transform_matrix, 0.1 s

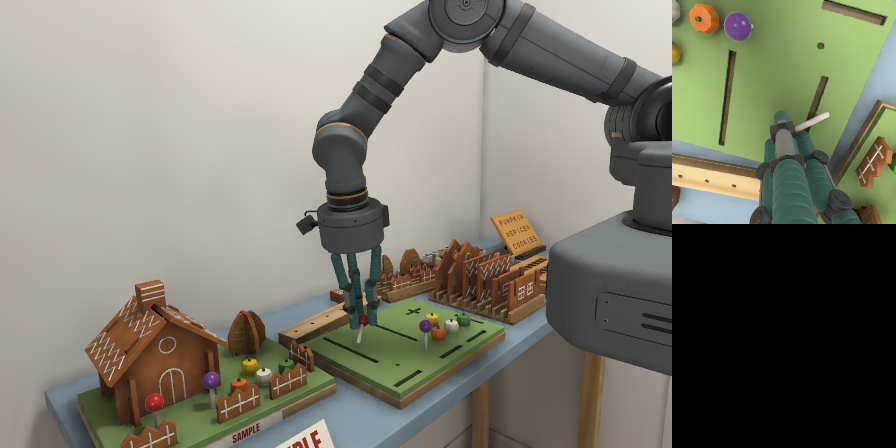R 494 58 80, 6 -17 -98, -83 54 -14, 20. Base. Camera -8 572 381, 72 -66 -19, -68 -73 -4
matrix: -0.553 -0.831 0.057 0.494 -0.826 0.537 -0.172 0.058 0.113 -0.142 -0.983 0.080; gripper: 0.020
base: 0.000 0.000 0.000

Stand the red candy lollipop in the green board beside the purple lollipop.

matrix: -0.584 -0.803 0.114 0.481 -0.783 0.521 -0.340 0.060 0.214 -0.288 -0.933 0.092; gripper: 0.014
